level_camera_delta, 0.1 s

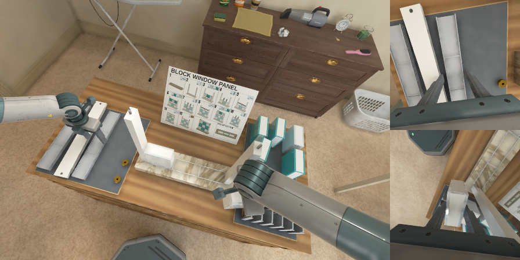R 237 646 107, 26 96 2, -7 0 100, 50. L -382 823 384, 0 100 0, 97 0 -25, 69. Base. Camera 878, 9 87 48, 100 -10 0

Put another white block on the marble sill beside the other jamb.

R437518516500520501490 L500500500 B500500500
